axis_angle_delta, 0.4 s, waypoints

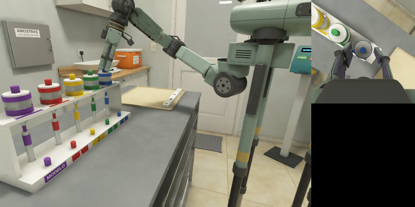R 654 340 250, 22 27 -94, 76 -65 -1, 60. Base. Camera 22 837 343, 56 -77 -32, -80 -59 2

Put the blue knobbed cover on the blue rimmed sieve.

position: -0.7 -0.6 2.7; gripper: 6.0
base: 0.0 0.0 0.0
